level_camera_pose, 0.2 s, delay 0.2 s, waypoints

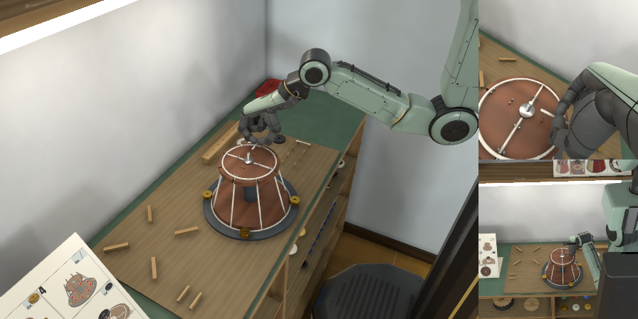R 20 586 776, -9 98 -15, -87 -1 49, 0, tips 22 46 128, 25 63 130, 9 54 76, -14 51 68. Base. Camera 779, -3 63 77, 100 5 0
R505646444491598485413499549000t500500500i500500500m500500500r500500500 B500500500

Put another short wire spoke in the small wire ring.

R504651443491598485413499549000t500505498i501495497m500500501r500499501 B500500501
